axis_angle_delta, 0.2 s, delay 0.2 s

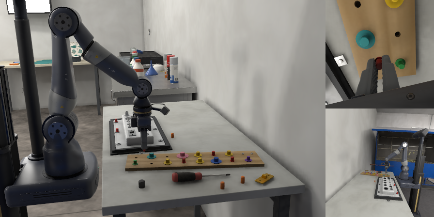R 356 -18 72, 0 0 -100, -2 -100 0, 10. Base. Camera 237 -1196 531, 16 95 -26, 99 -17 -3

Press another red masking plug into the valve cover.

position: -4.6 8.8 1.0; rotation: 0.90 0.43 0.02 0.4; gripper: 0.0
base: 0.0 0.0 0.0
